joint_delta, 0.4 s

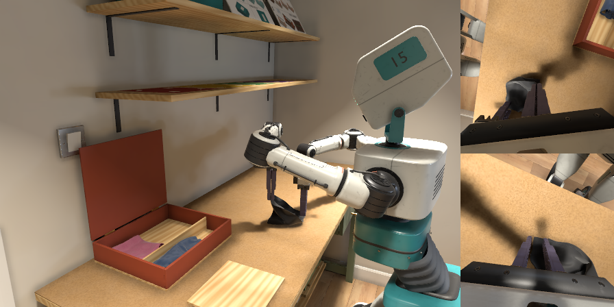R joints 92 32 -93 109 91 -88 55, 407 -100 15, 0 0 -100, -39 92 0, 30. L joints 110 22 -99 90 109 -90 12, 462 71 120, 0 1 -100, 82 57 1, 2. Torso joints 253. Base. Camera -179 1092 596, 62 -75 -25, -77 -63 -1

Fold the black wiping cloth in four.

R498492498499498500507490 L500500500500500500499501 B500500500
